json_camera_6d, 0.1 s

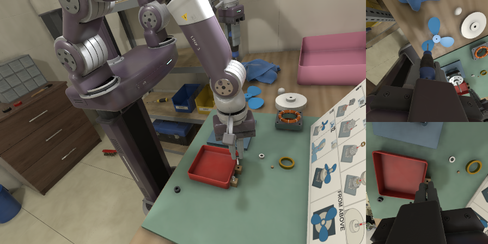R 148 85 543, 24 78 57, 97 -14 -21, 8. L 197 -315 770, 23 79 57, 40 46 -80, 29. Base. Camera 497, -24 -79 -57
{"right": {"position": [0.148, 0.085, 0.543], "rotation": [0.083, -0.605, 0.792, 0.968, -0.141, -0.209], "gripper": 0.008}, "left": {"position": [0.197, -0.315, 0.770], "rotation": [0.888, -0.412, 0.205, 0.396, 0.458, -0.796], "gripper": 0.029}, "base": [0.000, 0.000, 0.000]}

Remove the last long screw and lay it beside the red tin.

{"right": {"position": [0.151, 0.095, 0.552], "rotation": [0.083, -0.605, 0.792, 0.968, -0.141, -0.210], "gripper": 0.000}, "left": {"position": [0.197, -0.315, 0.770], "rotation": [0.888, -0.412, 0.205, 0.396, 0.458, -0.796], "gripper": 0.000}, "base": [0.000, 0.000, 0.000]}
